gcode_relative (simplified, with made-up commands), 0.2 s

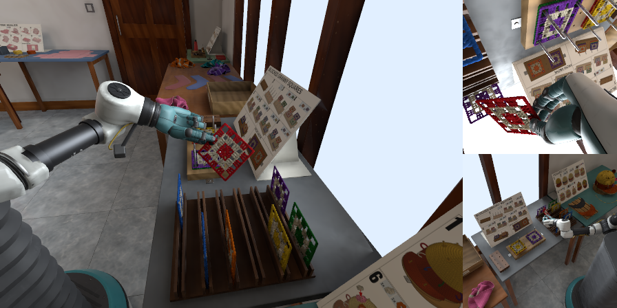R 415 -488 178, 10 -99 -11, 79 15 -60, 1, tips 15 38 124, 23 55 125, 6 54 125, -10 42 56, -22 41 51. Base. Camera -1 -700 445, 78 29 -56, 37 -93 3

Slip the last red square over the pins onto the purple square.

G91 G1 X20.6 Y29.3 Z-5.2 A-4.9 B9.9 C10.2 S0.0
